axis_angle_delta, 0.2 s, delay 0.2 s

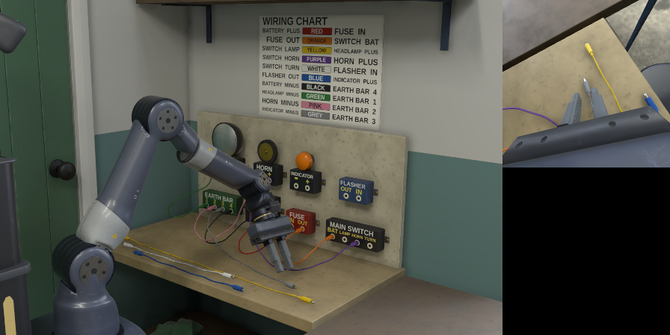R 494 -228 828, -11 -54 -84, -98 19 0, 22. Base. Camera -749 -1180 1432, 74 63 -22, 65 -76 0

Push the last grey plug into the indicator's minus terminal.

position: -0.5 -1.7 -3.1; rotation: 0.06 0.01 1.00 0.8
base: 0.0 0.0 0.0
